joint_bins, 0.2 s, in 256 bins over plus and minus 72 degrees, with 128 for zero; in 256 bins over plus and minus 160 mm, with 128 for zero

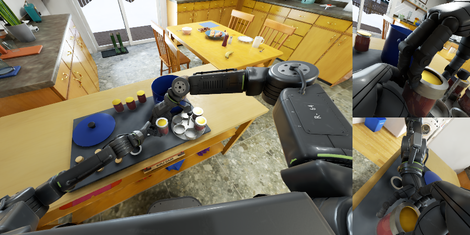R joints 93 28 -107 97 118 -45 -45, 458 16 133, 0 0 -100, -18 98 0, 48, tips 13 9 104, 19 69 106, 5 70 105, -8 36 47, -18 35 43. L joints 24 45 -57 118 13 -25 106, 459 20 82, 7 -89 -45, -100 -8 0, 53, tips 13 -6 105, 20 -71 105, 6 -72 106, -9 -34 56, -18 -33 50. Torso joints 719. Base. Camera 130 -8 583, 61 -8 -79, -12 -99 0

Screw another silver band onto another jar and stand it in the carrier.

133 129 121 135 119 140 149 105 128 128 128 128 128 128 128 128 128 128 128 128 128 128 128 118 123 136 131 117 119 132 150 128 127 128 128 127 128 128 129 128 128 128 128 128 128 128 128 128 128 128
